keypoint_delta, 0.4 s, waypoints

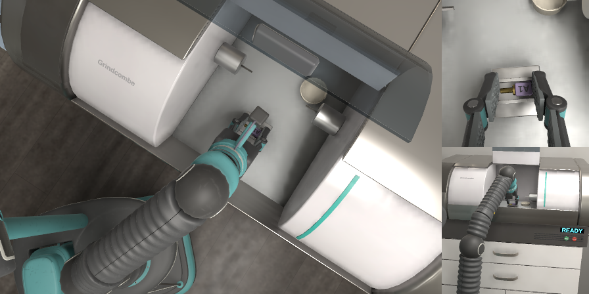R 64 810 147, 38 76 54, 82 0 -58, 34. Camera 1905, 1 99 14, 100 -1 0

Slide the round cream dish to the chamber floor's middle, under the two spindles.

R500500500492500506508500494
